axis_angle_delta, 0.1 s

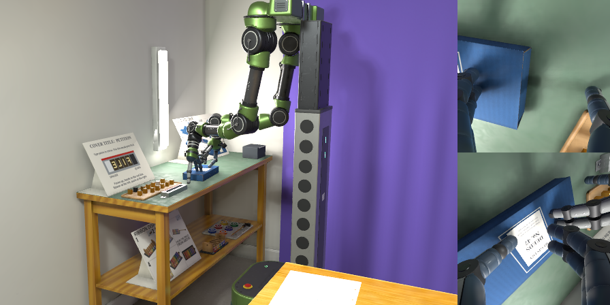R 468 -37 71, 16 54 -83, 22 80 56, 37, tips 0 -29 146, 12 25 147, -12 25 147. L 472 103 35, 3 -19 -98, -11 98 -19, 126, tips 0 75 146, 12 -74 147, -12 -74 147. Base. Camera -692 2249 618, 40 -90 -19, -91 -41 1

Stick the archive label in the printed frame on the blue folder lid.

right position: 0.0 0.5 0.1; rotation: 0.91 0.32 -0.27 0.9; gripper: 2.0; thumb: 0.0 1.2 -0.3; index: 0.0 0.0 0.0; middle: 0.0 0.0 0.0
left position: -0.4 0.1 -1.1; rotation: 0.95 0.31 -0.10 3.3; gripper: 11.6; thumb: 0.0 -0.1 0.0; index: 0.0 1.0 0.4; middle: 0.0 0.7 0.3
base: 0.0 0.0 0.0
